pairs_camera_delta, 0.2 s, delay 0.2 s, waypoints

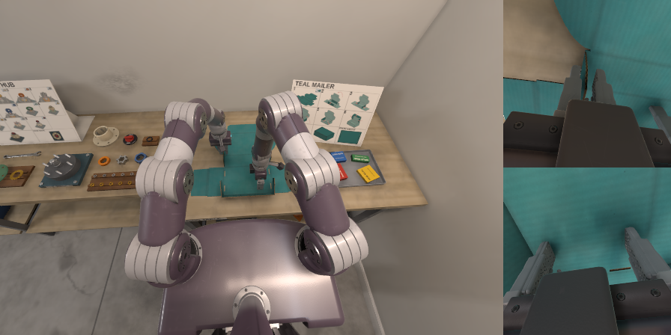R 37 51 902, 0 50 87, -6 -86 50, 93. L -139 -83 923, 2 51 86, 100 -6 2, 18. Base. Camera 1670, 0 -50 -86

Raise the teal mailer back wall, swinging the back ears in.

R: position x=+0 y=+4 z=+6 rotation rx=+0.6 ry=-0.2 rz=+0.1 grip=+1 | L: position x=-5 y=-1 z=+2 rotation rx=+0.0 ry=-0.4 rz=+0.3 grip=-18 | base forward=+0 left=+0 turn_left=+0.0
